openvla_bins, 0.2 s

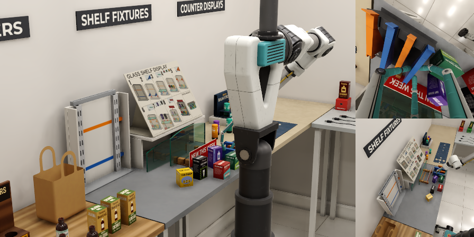R 233 143 2407, -33 83 46, -55 23 -81, 25, tips 0 -19 200, 17 10 200, -17 9 200. Base. Camera 837, -1 -96 -27

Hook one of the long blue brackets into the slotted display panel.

128 128 128 128 128 128 37 128 128 128 128 128 128 128 128 128 128 128 128
